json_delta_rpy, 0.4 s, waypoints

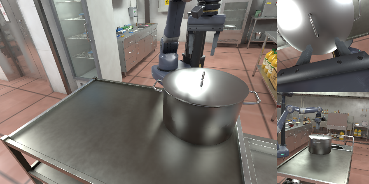R 226 503 1189, 0 0 -100, 70 -72 0, 64. Camera 634 944 1363, -28 -81 -51, -93 36 -6

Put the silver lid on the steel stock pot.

{"done": true}
